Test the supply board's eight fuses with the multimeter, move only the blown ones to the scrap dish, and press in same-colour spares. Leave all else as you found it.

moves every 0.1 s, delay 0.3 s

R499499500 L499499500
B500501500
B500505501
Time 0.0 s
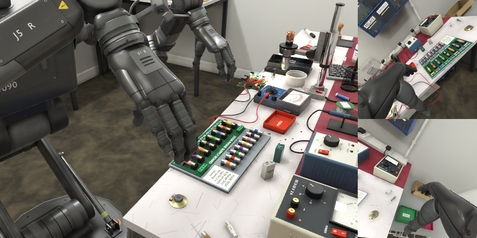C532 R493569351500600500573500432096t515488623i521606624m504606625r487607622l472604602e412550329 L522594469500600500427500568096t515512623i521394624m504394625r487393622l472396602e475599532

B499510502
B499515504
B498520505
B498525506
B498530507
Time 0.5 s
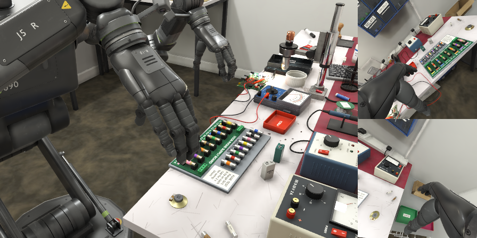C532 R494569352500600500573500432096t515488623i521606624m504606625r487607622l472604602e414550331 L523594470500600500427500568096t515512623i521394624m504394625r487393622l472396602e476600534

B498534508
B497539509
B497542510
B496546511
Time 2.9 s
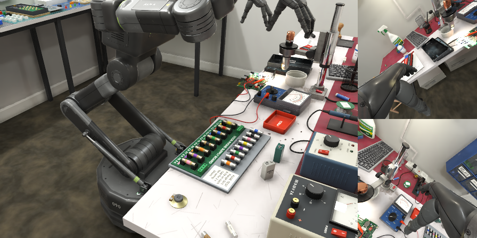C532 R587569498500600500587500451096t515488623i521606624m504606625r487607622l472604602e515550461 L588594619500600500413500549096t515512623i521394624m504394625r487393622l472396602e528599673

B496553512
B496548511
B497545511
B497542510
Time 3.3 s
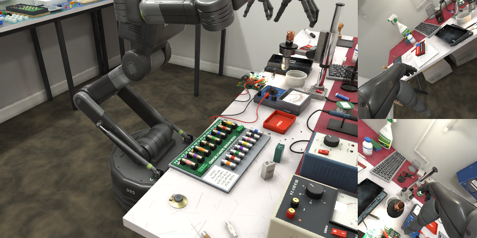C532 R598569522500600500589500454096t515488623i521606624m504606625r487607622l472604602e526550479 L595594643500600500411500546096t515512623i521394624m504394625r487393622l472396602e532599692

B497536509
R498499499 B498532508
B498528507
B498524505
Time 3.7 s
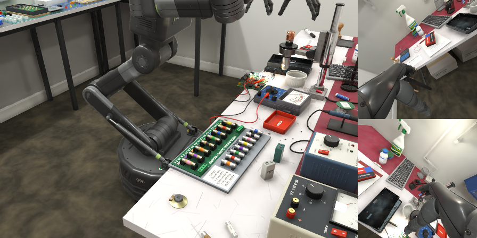C532 R608569544500600500590500457096t515488623i521606624m504606625r487607622l472604602e537550499 L601594665500600500410500543096t515512623i521394624m504394625r487393622l472396602e536599712

B498519504
B499513503
B500508502
hold
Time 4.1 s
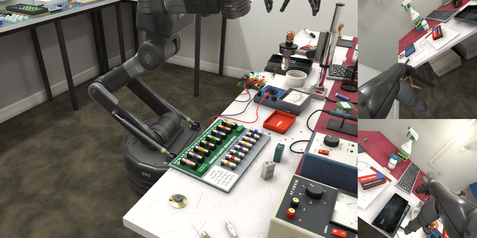C532 R613569558500600500591500459096t515488623i521606624m504606625r487607622l472604602e543550511 L604595679500600500409500541096t515512623i521394624m504394625r487393622l472396602e538599724

hold
hold
hold
hold
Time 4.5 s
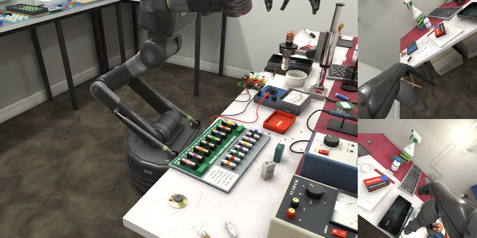C532 R615569562500600500591500459096t515488623i521606624m504606625r487607622l472604602e545550515 L605594683500600500409500541096t515512623i521394624m504394625r487393622l472396602e539599728

hold
hold
hold
hold
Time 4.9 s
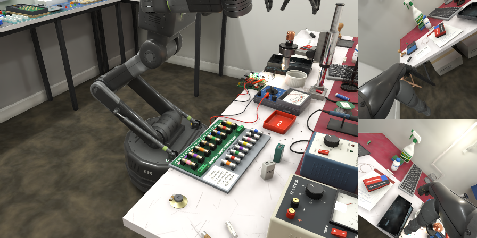C532 R615569562500600500591500459096t515488623i521606624m504606625r487607622l472604602e545550515 L605594683500600500409500541096t515512623i521394624m504394625r487393622l472396602e539599728

Li499500500m500507500r500502500
Li497500500m500533494r500520501l501508504
Li495500500m501555473r501551487l503537506
Li495500500m502550457r502562457l507561486
Lm502527461r502542447l506553460
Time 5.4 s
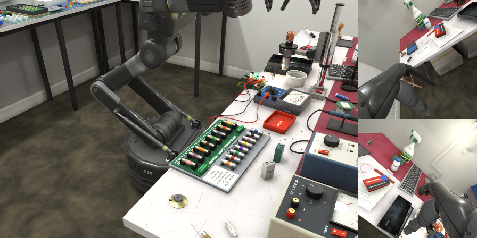C532 R615569562500600500591500459096t515488623i521606624m504606625r487607622l472604602e545550515 L605594683500600500409500541096t515512623i520394624m504406625r487399622l472397603e539599728

Lr502515463l505526456
Lm500502493r501501487l500504474
Lm500501494r500500498l500500492
Lr500500498
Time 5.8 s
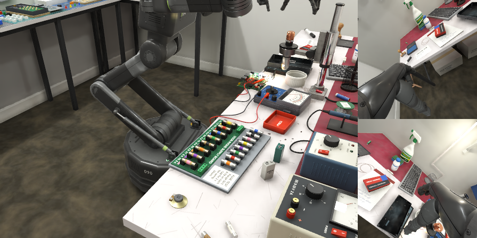C532 R615569562500600500591500459096t515488623i521606624m504606625r487607622l472604602e545550515 L605594683500600500409500541072t515512623i515395624m506456580r490460572l479462571e539599728

Lm500500497r500499496l500500496
Ll500499497
Rm500497500 Ll500499497
Ri498500500m500480498r500487501l500497502
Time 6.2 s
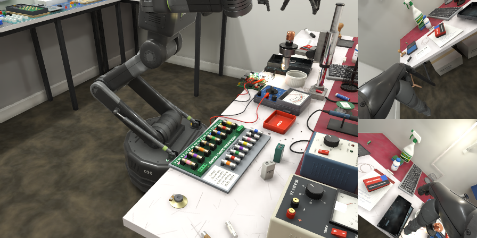C532 R615569562500600500591500459096t515488623i521606624m504606625r487607622l472604602e545550515 L605594683500600500409500541072t515512623i515395624m506457574r490460569l479462563e539599728

Ri496500500m501453483r500460494l502476507
Ri495500500m502445459r502439468l506444494
Rm502461454r503450451l507440465
Ri498500500m501485468r502477453l504463454
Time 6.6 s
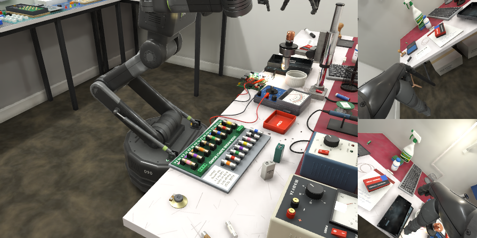C532 R615569562500600500591500459096t515488623i520606624m504593624r487598622l472602604e545550515 L605594683500600500409500541072t515512623i515395624m506457574r490460566l478461560e539599728

Rl501492467
Rm500500496r500500491l500501486
hold
Rl501500497
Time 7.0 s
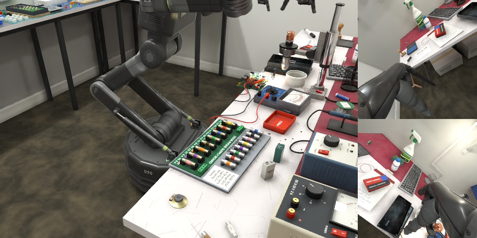C532 R615569562500600500591500459071t515488623i516605624m506544576r490540568l478538565e545550515 L605594683500600500409500541072t515512623i515395624m506457574r490460566l478461560e539599728

hold
R497497497500499500500t500504501i500497501 L499499497499500500500t500496501i500509502
R493493489498495500500t500509502i500491502e492490489 L500501487497500501500t500491502i500515502
R487487479496490500500t500511501i500489501e483484478 L501503475494501502500t500489501i500516501
R480479466494485499500t500513500i500488500e475485469 L503505461491501502500t500487500i500512500
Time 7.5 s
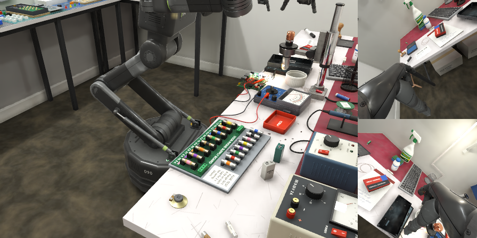C532 R615569562500600500591500459072t515488623i515605624m506544574r490540566l479539560e545550515 L605594683500600500409500541071t515512623i515395624m506457574r490460566l478461560e539599728

R476476458493481500500t500510500i500489500e470492465 L504506452489501503500t500490500i500511500
R475477453493479500500t500511500i500488500e466496464 L505507447488501503500t500489500i500512500
R477483451495478502500t500503500i500497500 L505508446487501504500t500488500i500511500
R479490449497478503500t500515499i500487499m500500498r500500498l500500498 L505508447487501504500t500489500i500512500
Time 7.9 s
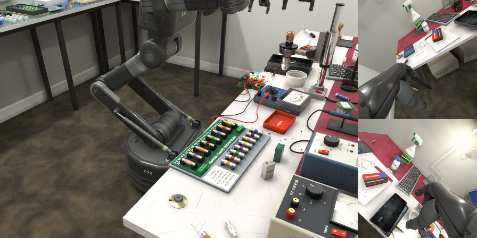C532 R611565555500600495596498471053t515500625i516593625m506544574r490540566l479539560e539545507 L606596674497600492409501541050t515500625i515412625m506457574r490460566l478461560e541599728

R482498447499477505500t500502500i500497500m500499500r500500499l500500499 L505508448487501503500t500490500i500512500
R484503443501476506500t500503500i500497500l500500501 L507506446488500503500t500491500i500511500
R486505443502476506500t500499500m500500501r500500501l500500501 L508503447490500503500t500490500i500506500e532496486
R486506444502477506500 L511500449493499502500t500489500i500504500e538502476
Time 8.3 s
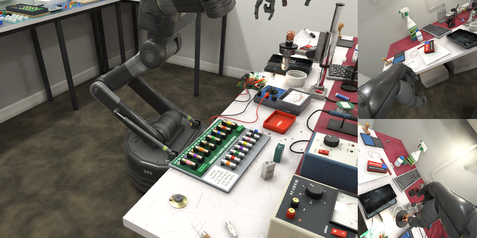C532 R601558533501599487600500504032t515514624i515579625m506544573r490540565l479539559e522547491 L608600650490596474410502543027t515485625i515428626m506457574r490460566l478461560e551594727

R487506447502477506500 L513497451496499501500t500497499i501506499e541513464
R486509449502477506500 L514494450499499500500t501484495i503518494m500500498r500500498l501500498e545517453
R486513452502476505500 L514493448502499499500t500496500i499500500m501500500r500500501l501500500
R486522461502475504500 L511495446504499497500t500491498i500505498m500500499r500500499l500500499
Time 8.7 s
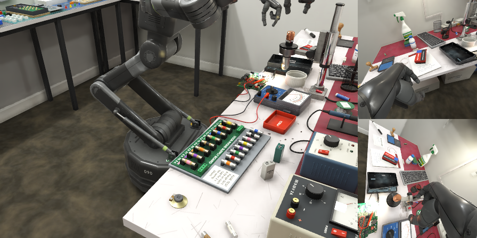C532 R596560513497599489594507532032t515514624i515579625m506543574r490540566l478539560e514551485 L611602631487592464409503542013t515474625i515436626m506457574r490460566l478461560e561593722

R487530473503475503500 L507498446505499495500t499506502i498490503m500500501r500500501l500500501
R487541487504475502500 L502502446506500493500t499503501
R487549496504475501500 L499504447507501492500
R487554502505475501500e495525499 L498504455506501492500
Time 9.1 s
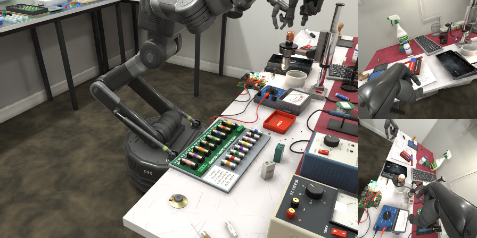C532 R591566494493599491578511562032t515514624i515579625m506544574r490540566l478539560e511554484 L616600610488593466409503541000t515465623i516444624m507456574r490460566l479461559e579599701

R487556504505475501500 L498503467504500494500i500499500
R487555504505476500500 L499501483
R488555505505476500500 L499500495500500498500
R490545505505480500500
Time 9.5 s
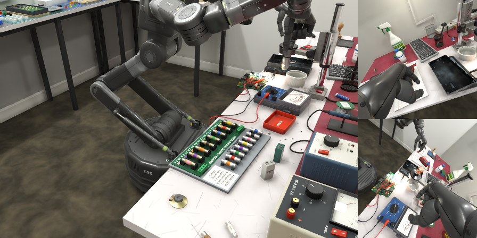C532 R585588491493600496548507587032t515514624i515579625m506544574r490540566l478539560e509565483 L617602588498597475410509543006t515469624i515438626m506456574r490460566l479461560e589601676

R493532504503486500500
R496516503501492500500
hold
hold
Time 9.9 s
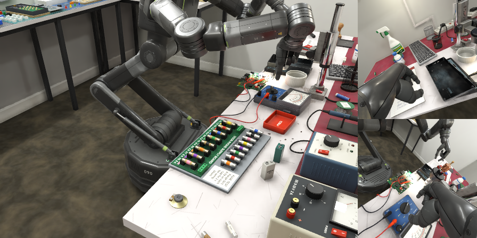C532 R581607492494600500523501597032t515514624i515579625m506544574r490540566l478539560e510573485 L617603585500597476410511542006t515469624i515438626m506456574r490460566l479461560e589601674

R499498500500500500500
hold
hold
hold
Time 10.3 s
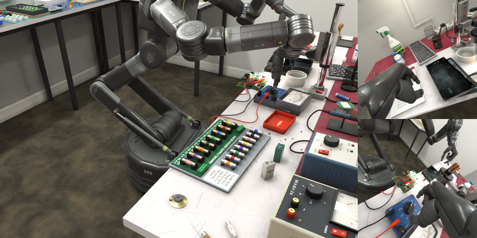C532 R580611493493600501516500599032t515514624i515579625m506544574r490540566l478539560e510575485 L617603585500597476410511543006t515469624i515438626m506456574r490460566l479461560e589601674

hold
hold
R499498502 L499498501
R499497502
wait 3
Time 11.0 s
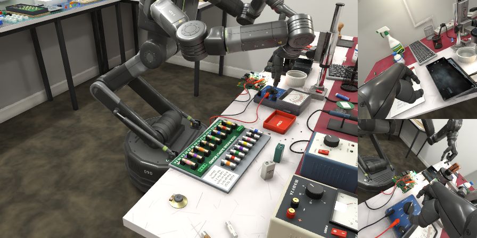C532 R580611493493600501516500599032t515514624i515579625m506544574r490540566l478539560e510575485 L617603585500597476410511543006t515469624i515438626m506456574r490460566l479461560e589601674

R499503501
R499508501
R499514501500501500500
R500517501
R500516501500501501500
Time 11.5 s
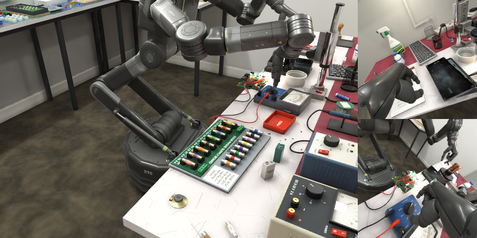C532 R580612493493600501516500599032t515514624i515579625m506544574r490540566l478539560e510575485 L617602585500597476410511543006t515469624i515438626m506456574r490460566l479461560e589601674

R500511501
R499505501
R499501501
hold
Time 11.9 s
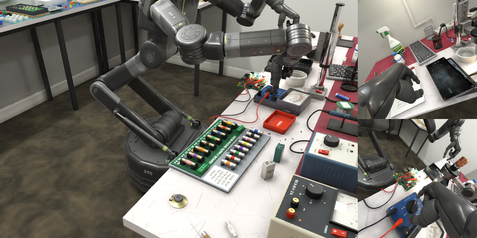C532 R580618493493600501517500599032t515514624i515579625m506544574r490540566l478539560e510578486 L617602585500597476410511543006t515469624i515438626m506456574r490460566l479461560e589601674

Rt500503500i500497500
Rt500505500i500495500
Rt500505500
Rt500504500i500495500
Rt500504500i500495500
